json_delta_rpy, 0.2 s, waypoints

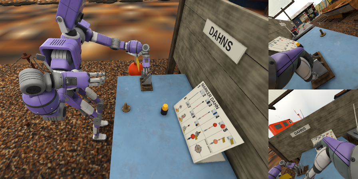R 262 -402 1290, 27 84 -47, 95 -31 0, 96, tips 15 -12 123, 21 106 124, 4 106 125, -13 107 122. L 570 105 887, 1 -8 -100, 1 100 -8, 22, tips 15 -28 124, 23 -65 125, 6 -65 125, -10 -40 66. Base. Camera 443 -885 1658, 2 71 -71, 100 -4 -2

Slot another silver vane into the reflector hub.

{"right": {"position": {"x": -0.1, "y": 0.2, "z": 0.2}, "thumb": {"thumb_x": 0.0, "thumb_y": 0.1, "thumb_z": 0.0}, "index": {"index_x": 0.0, "index_y": -0.1, "index_z": 0.0}, "ring": {"ring_x": 0.0, "ring_y": -0.1, "ring_z": 0.0}}, "left": {"position": {"x": 0.4, "y": -1.1, "z": -10.0}, "rotation": {"roll": 0.0, "pitch": -0.1, "yaw": 0.0}, "grip": 0.24, "thumb": {"thumb_x": 0.1, "thumb_y": -0.4, "thumb_z": 0.1}, "index": {"index_x": 0.0, "index_y": -0.2, "index_z": 0.0}, "middle": {"middle_x": 0.0, "middle_y": 0.3, "middle_z": -0.4}, "ring": {"ring_x": 0.3, "ring_y": 0.0, "ring_z": -0.3}}, "base": {"forward": 0.0, "left": 0.1, "turn_left": 0.0}}
